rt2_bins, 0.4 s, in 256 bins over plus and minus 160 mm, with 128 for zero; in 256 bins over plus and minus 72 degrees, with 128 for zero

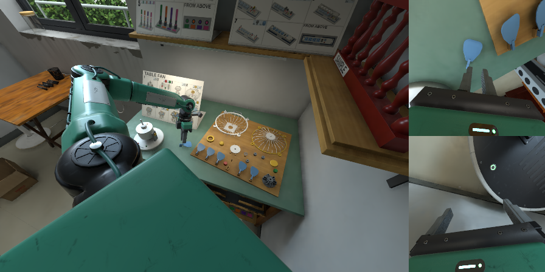R -81 -305 435, 0 1 -100, 64 77 1, 110. L 386 516 843, -34 -16 -93, -31 -91 27, 20. Base. Head 46 49. Camera 105 59 1472, 46 47 -75, 72 -70 0

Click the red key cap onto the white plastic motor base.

0 128 128 128 128 128 128 0 150 62 132 150 119 192 199 128 128 128 128 128
